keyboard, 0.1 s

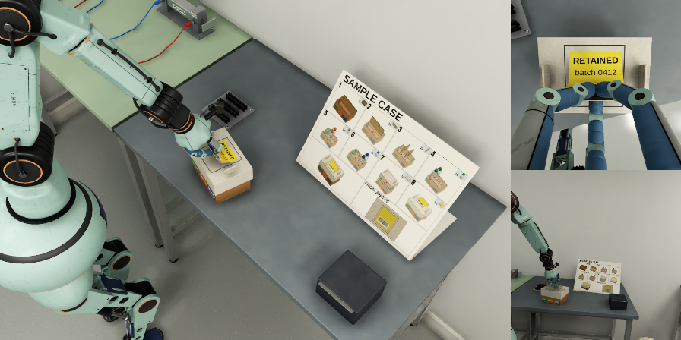R -127 1077 868, 36 91 21, 2 21 -98, 2, tips 0 -9 145, 7 3 145, -8 5 146. Base. Camera 1217, -1 80 60, 100 1 0

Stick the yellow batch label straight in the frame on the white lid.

> a1 x2
